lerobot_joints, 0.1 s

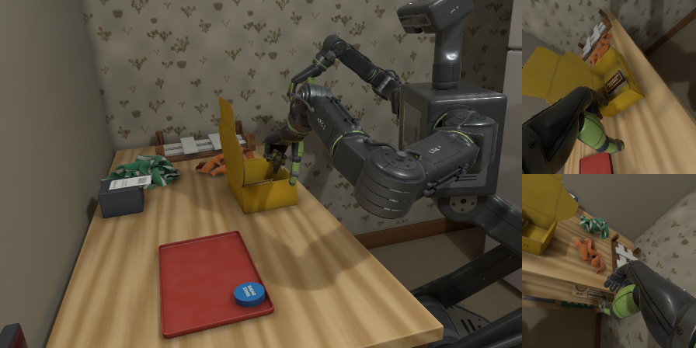R joints 83 91 -44 121 89 -87 31, 378 -391 201, 9 1 -100, 100 -1 9, 26, tips 15 26 124, 21 68 126, 4 67 125, -12 68 122, -27 70 109. L joints 90 52 -69 122 84 -72 7, 432 117 117, 21 10 -97, -48 87 -1, 52, tips 15 -1 124, 15 -93 126, 6 -44 74, -10 -41 66, -22 -39 60. Torso joints 229. Base. Camera 382 1061 456, 11 -94 -33, -99 -8 -8
{"right_j1.pos": 83.4, "right_j2.pos": 90.5, "right_j3.pos": -44.0, "right_j4.pos": 120.6, "right_j5.pos": 89.1, "right_j6.pos": -87.3, "right_j7.pos": 30.8, "right_grip.pos": 27, "right_thumb_x.pos": 15.1, "right_thumb_y.pos": 26.4, "right_thumb_z.pos": 124.5, "right_index_x.pos": 21.0, "right_index_y.pos": 67.7, "right_index_z.pos": 125.5, "right_middle_x.pos": 4.1, "right_middle_y.pos": 67.0, "right_middle_z.pos": 125.5, "right_ring_x.pos": -12.4, "right_ring_y.pos": 68.0, "right_ring_z.pos": 121.8, "right_little_x.pos": -27.3, "right_little_y.pos": 69.9, "right_little_z.pos": 109.2, "left_j1.pos": 90.5, "left_j2.pos": 51.6, "left_j3.pos": -69.1, "left_j4.pos": 122.2, "left_j5.pos": 83.6, "left_j6.pos": -72.3, "left_j7.pos": 7.1, "left_grip.pos": 54, "left_thumb_x.pos": 14.6, "left_thumb_y.pos": -1.3, "left_thumb_z.pos": 124.5, "left_index_x.pos": 14.5, "left_index_y.pos": -92.7, "left_index_z.pos": 125.6, "left_middle_x.pos": 6.0, "left_middle_y.pos": -43.9, "left_middle_z.pos": 74.0, "left_ring_x.pos": -9.8, "left_ring_y.pos": -40.6, "left_ring_z.pos": 65.9, "left_little_x.pos": -21.6, "left_little_y.pos": -39.3, "left_little_z.pos": 59.6, "t1.pos": 228.8, "forward.pos": 0.0, "left.pos": 0.0, "turn_left.pos": 0.0}

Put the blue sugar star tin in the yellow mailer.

{"right_j1.pos": 83.4, "right_j2.pos": 90.5, "right_j3.pos": -43.9, "right_j4.pos": 120.6, "right_j5.pos": 89.0, "right_j6.pos": -87.4, "right_j7.pos": 30.8, "right_grip.pos": 27, "right_thumb_x.pos": 15.0, "right_thumb_y.pos": 26.4, "right_thumb_z.pos": 124.5, "right_index_x.pos": 21.0, "right_index_y.pos": 67.3, "right_index_z.pos": 124.8, "right_middle_x.pos": 4.1, "right_middle_y.pos": 67.0, "right_middle_z.pos": 125.5, "right_ring_x.pos": -12.5, "right_ring_y.pos": 67.5, "right_ring_z.pos": 121.8, "right_little_x.pos": -27.2, "right_little_y.pos": 69.7, "right_little_z.pos": 109.2, "left_j1.pos": 88.4, "left_j2.pos": 62.2, "left_j3.pos": -66.4, "left_j4.pos": 125.5, "left_j5.pos": 88.4, "left_j6.pos": -71.8, "left_j7.pos": 2.0, "left_grip.pos": 54, "left_thumb_x.pos": 14.7, "left_thumb_y.pos": -1.6, "left_thumb_z.pos": 124.5, "left_index_x.pos": 14.7, "left_index_y.pos": -93.1, "left_index_z.pos": 125.6, "left_middle_x.pos": 6.0, "left_middle_y.pos": -44.0, "left_middle_z.pos": 73.5, "left_ring_x.pos": -9.9, "left_ring_y.pos": -40.6, "left_ring_z.pos": 65.9, "left_little_x.pos": -21.4, "left_little_y.pos": -39.4, "left_little_z.pos": 59.6, "t1.pos": 228.8, "forward.pos": 0.0, "left.pos": -0.1, "turn_left.pos": 0.0}
